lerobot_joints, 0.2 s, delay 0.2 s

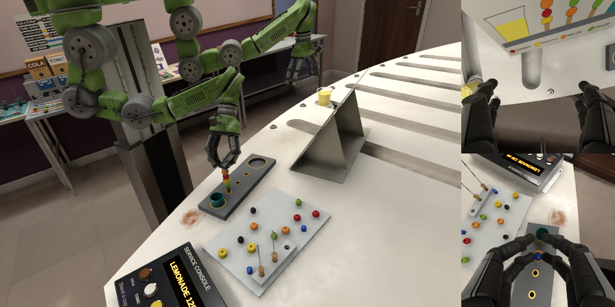R joints -36 -30 86 51 75 161 -59, 414 -108 145, 10 -53 -84, -98 -19 0, 9, tips 18 -13 147, 18 13 147, -18 13 147, -18 -14 147. L joints 34 -5 94 29 75 -165 115, 447 443 241, 0 0 -100, -28 -96 0, 126, tips 18 74 147, 18 -74 147, -18 -74 147, -18 74 147. Torso joints 829. Base. Camera 881 -604 595, -55 65 -52, 80 58 -14
{"right_j1.pos": -36.0, "right_j2.pos": -30.2, "right_j3.pos": 85.9, "right_j4.pos": 50.9, "right_j5.pos": 75.1, "right_j6.pos": 160.7, "right_j7.pos": -59.5, "right_grip.pos": 7, "right_thumb_x.pos": 18.4, "right_thumb_y.pos": -12.8, "right_thumb_z.pos": 146.7, "right_index_x.pos": 18.4, "right_index_y.pos": 12.6, "right_index_z.pos": 146.6, "right_middle_x.pos": -18.4, "right_middle_y.pos": 13.1, "right_middle_z.pos": 146.6, "right_ring_x.pos": -18.4, "right_ring_y.pos": -13.5, "right_ring_z.pos": 147.1, "left_j1.pos": 33.7, "left_j2.pos": -5.3, "left_j3.pos": 94.3, "left_j4.pos": 29.4, "left_j5.pos": 75.1, "left_j6.pos": -164.8, "left_j7.pos": 115.1, "left_grip.pos": 100, "left_thumb_x.pos": 18.4, "left_thumb_y.pos": 74.0, "left_thumb_z.pos": 146.6, "left_index_x.pos": 18.4, "left_index_y.pos": -74.1, "left_index_z.pos": 146.5, "left_middle_x.pos": -18.4, "left_middle_y.pos": -74.1, "left_middle_z.pos": 146.5, "left_ring_x.pos": -18.4, "left_ring_y.pos": 74.1, "left_ring_z.pos": 146.5, "t1.pos": 828.6, "forward.pos": 0.0, "left.pos": 0.0, "turn_left.pos": 0.0}

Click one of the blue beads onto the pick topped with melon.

{"right_j1.pos": -35.9, "right_j2.pos": -30.3, "right_j3.pos": 86.0, "right_j4.pos": 51.0, "right_j5.pos": 75.1, "right_j6.pos": 160.7, "right_j7.pos": -59.5, "right_grip.pos": 17, "right_thumb_x.pos": 18.4, "right_thumb_y.pos": -18.8, "right_thumb_z.pos": 146.7, "right_index_x.pos": 18.4, "right_index_y.pos": 18.9, "right_index_z.pos": 146.6, "right_middle_x.pos": -18.4, "right_middle_y.pos": 15.8, "right_middle_z.pos": 145.5, "right_ring_x.pos": -18.4, "right_ring_y.pos": -15.5, "right_ring_z.pos": 145.0, "left_j1.pos": 33.7, "left_j2.pos": -5.3, "left_j3.pos": 94.3, "left_j4.pos": 29.4, "left_j5.pos": 75.1, "left_j6.pos": -164.8, "left_j7.pos": 115.1, "left_grip.pos": 100, "left_thumb_x.pos": 18.4, "left_thumb_y.pos": 74.0, "left_thumb_z.pos": 146.6, "left_index_x.pos": 18.4, "left_index_y.pos": -74.1, "left_index_z.pos": 146.5, "left_middle_x.pos": -18.4, "left_middle_y.pos": -74.1, "left_middle_z.pos": 146.5, "left_ring_x.pos": -18.4, "left_ring_y.pos": 74.1, "left_ring_z.pos": 146.5, "t1.pos": 828.6, "forward.pos": 0.0, "left.pos": -0.1, "turn_left.pos": 0.0}
